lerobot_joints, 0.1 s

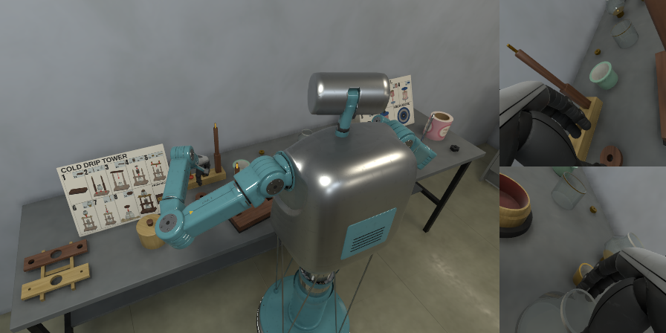R joints 8 53 0 82 84 -67 -59, 429 -451 89, 0 0 -100, 70 71 0, 59, tips 15 7 125, 21 81 125, 4 82 125. L joints 2 66 5 121 78 -67 -15, 403 340 222, 1 0 -100, -76 65 -1, 45, tips 15 -17 125, 21 -77 126, 4 -77 125. Torso joints 348. Base. Camera -531 572 1104, 68 -32 -65, -41 -91 2
{"right_j1.pos": 8.4, "right_j2.pos": 53.1, "right_j3.pos": 0.3, "right_j4.pos": 82.5, "right_j5.pos": 83.7, "right_j6.pos": -66.5, "right_j7.pos": -58.5, "right_grip.pos": 62, "right_thumb_x.pos": 15.4, "right_thumb_y.pos": 7.4, "right_thumb_z.pos": 124.7, "right_index_x.pos": 21.0, "right_index_y.pos": 81.4, "right_index_z.pos": 125.5, "right_middle_x.pos": 4.2, "right_middle_y.pos": 82.0, "right_middle_z.pos": 125.4, "left_j1.pos": 1.7, "left_j2.pos": 65.6, "left_j3.pos": 5.1, "left_j4.pos": 120.5, "left_j5.pos": 78.3, "left_j6.pos": -66.7, "left_j7.pos": -15.0, "left_grip.pos": 47, "left_thumb_x.pos": 15.4, "left_thumb_y.pos": -16.8, "left_thumb_z.pos": 124.6, "left_index_x.pos": 21.3, "left_index_y.pos": -76.7, "left_index_z.pos": 126.0, "left_middle_x.pos": 3.8, "left_middle_y.pos": -76.9, "left_middle_z.pos": 125.0, "t1.pos": 348.5, "forward.pos": 0.0, "left.pos": 0.0, "turn_left.pos": 0.0}

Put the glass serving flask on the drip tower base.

{"right_j1.pos": 8.3, "right_j2.pos": 53.1, "right_j3.pos": 0.3, "right_j4.pos": 82.5, "right_j5.pos": 83.7, "right_j6.pos": -66.5, "right_j7.pos": -58.5, "right_grip.pos": 53, "right_thumb_x.pos": 15.4, "right_thumb_y.pos": 11.4, "right_thumb_z.pos": 124.7, "right_index_x.pos": 21.0, "right_index_y.pos": 76.4, "right_index_z.pos": 125.5, "right_middle_x.pos": 4.2, "right_middle_y.pos": 77.0, "right_middle_z.pos": 125.4, "left_j1.pos": 1.7, "left_j2.pos": 65.6, "left_j3.pos": 5.2, "left_j4.pos": 120.5, "left_j5.pos": 78.3, "left_j6.pos": -66.7, "left_j7.pos": -15.0, "left_grip.pos": 47, "left_thumb_x.pos": 15.5, "left_thumb_y.pos": -16.9, "left_thumb_z.pos": 124.6, "left_index_x.pos": 21.3, "left_index_y.pos": -76.8, "left_index_z.pos": 125.9, "left_middle_x.pos": 3.9, "left_middle_y.pos": -76.9, "left_middle_z.pos": 125.0, "t1.pos": 348.5, "forward.pos": -0.1, "left.pos": -0.1, "turn_left.pos": 0.0}
